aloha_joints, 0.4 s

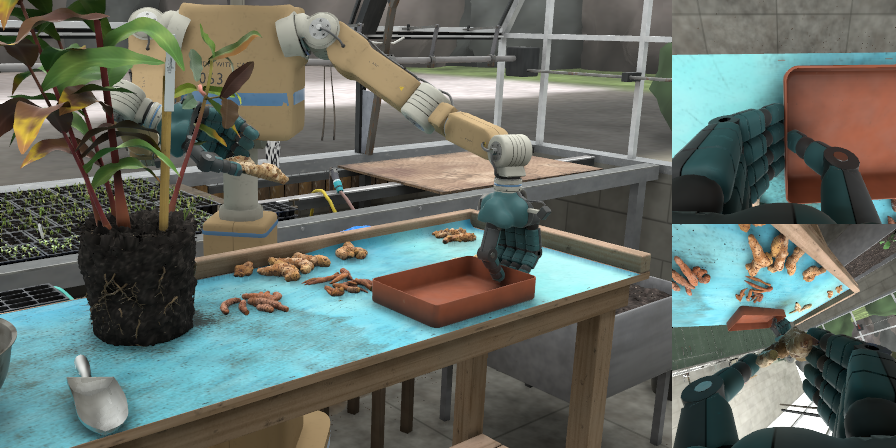R joints 34 -7 89 63 -102 -129, 491 123 281, -16 88 -44, -94 0 34, 64, tips 0 -48 180, 43 42 183, 14 42 183, -14 42 183, -43 42 183. L joints 24 55 42 -128 80 -77, 455 717 41, 6 1 -100, 70 -71 4, 0, tips 0 15 179, 43 -9 183, 14 -9 183, -14 -9 183, -43 -9 183. Torso joints 692. Camera 2166 571 563, -96 -13 -24, -14 99 2
[0.418, 0.965, 0.732, -2.230, 1.390, -1.340, 0.00, 0.000, 0.015, 0.179, 0.043, -0.009, 0.183, 0.014, -0.009, 0.183, -0.014, -0.009, 0.183, -0.043, -0.009, 0.183, 0.593, -0.122, 1.558, 1.105, -1.783, -2.250, 0.41, 0.000, -0.048, 0.180, 0.043, 0.042, 0.183, 0.014, 0.042, 0.183, -0.014, 0.042, 0.183, -0.043, 0.042, 0.183, 0.692]

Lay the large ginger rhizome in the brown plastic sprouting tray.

[0.376, 1.011, 0.794, -2.123, 1.406, -1.328, 0.00, 0.000, -0.002, 0.171, 0.043, -0.002, 0.180, 0.014, -0.002, 0.180, -0.014, -0.002, 0.180, -0.043, -0.002, 0.180, 0.593, -0.122, 1.558, 1.107, -1.783, -2.249, 0.31, 0.000, -0.027, 0.176, 0.043, 0.033, 0.182, 0.014, 0.032, 0.181, -0.014, 0.033, 0.182, -0.043, 0.033, 0.182, 0.692]
